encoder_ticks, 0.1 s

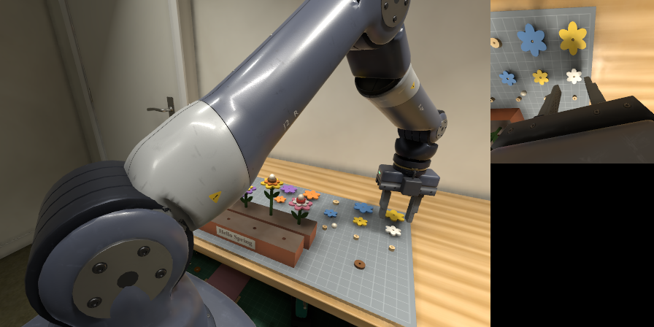R joints 26 61 58 0 62 -41, 582 -257 68, -1 1 -100, 25 -97 -1, 48. Torso joints 542. Base. Camera -31 -192 421, 79 47 -39, 50 -86 -1
2347,2740,2709,2050,2750,1583,48,542,0,0,2048

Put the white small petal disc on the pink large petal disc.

2350,2760,2702,2049,2733,1581,48,542,0,0,2048
